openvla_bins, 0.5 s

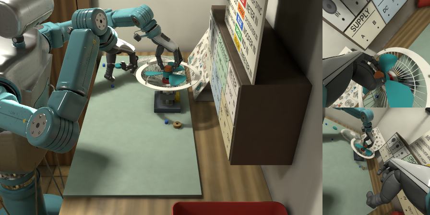R -114 -93 1108, -1 84 55, 71 -38 60, 40, tips 15 9 115, 15 84 117, 6 44 74. L 27 -163 1501, -1 84 55, -99 -10 14, 27, tips 21 -27 123, 28 -68 124, 0 -69 124. Base. Camera 1671, 1 -84 -54

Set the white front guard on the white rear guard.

128 128 128 128 128 128 104 128 128 128 128 128 128 128 128 128 128 123 125 128 128 128 95 127 128 128 127 130 129 131 131 129 128 128 128
